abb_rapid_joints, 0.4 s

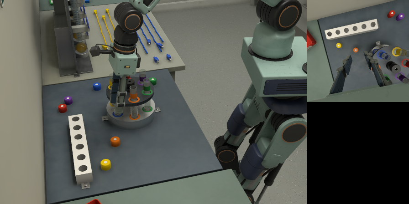R joints -19 34 1 100 -2 36 4, 553 184 161, 17 5 -98, 29 -96 0, 47. Torso joints 421. Camera 462 1125 853, -2 -80 -59, -100 3 -1
MoveAbsJ [-19.2,33.9,0.7,100.3,-1.7,35.5,4.2], vmax, fine, tool0;
g_MoveTo 47.4;
Set_torso [421.1];

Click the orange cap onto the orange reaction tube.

MoveAbsJ [-20.6,49.8,0.3,85.7,-0.6,42.8,7.6], vmax, fine, tool0;
